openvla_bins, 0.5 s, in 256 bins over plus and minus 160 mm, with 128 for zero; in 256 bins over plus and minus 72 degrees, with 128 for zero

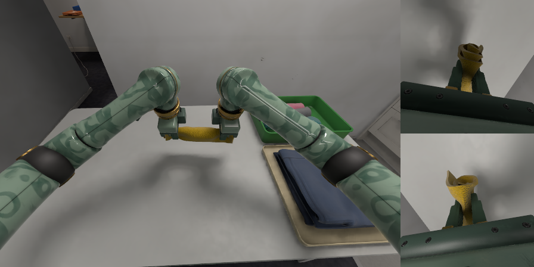R 76 2 527, -3 51 86, 1 86 -51, 16. L -84 -1 529, 3 50 86, -1 -86 51, 17. Base. Head 0 45. Camera 523, 0 -71 -71

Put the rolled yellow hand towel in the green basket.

128 128 128 128 128 128 25 128 128 128 128 128 128 26 150 15 126 128 128
